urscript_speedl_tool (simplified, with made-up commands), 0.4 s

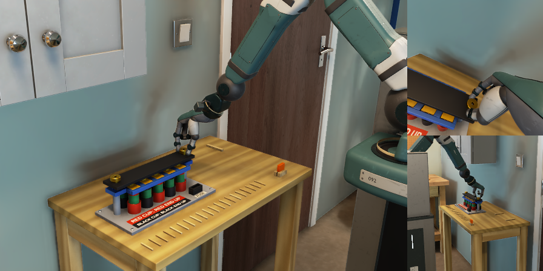R -47 513 1242, -20 97 -16, -61 0 79, 8, tips 11 29 123, 21 62 126, 6 44 64. Base. Camera 628, 1 35 93, 100 -2 0

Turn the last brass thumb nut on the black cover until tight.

speedl(in_tool([-0.002, -0.002, -0.001, -0.12, 0.30, 0.33]), a=5)
rq_move(255)
set_thumb([0.008, 0.000, -0.001])
set_index([-0.002, 0.001, -0.001])
set_middle([0.000, 0.003, -0.001])
set_base([0.000, 0.000, 0.000])
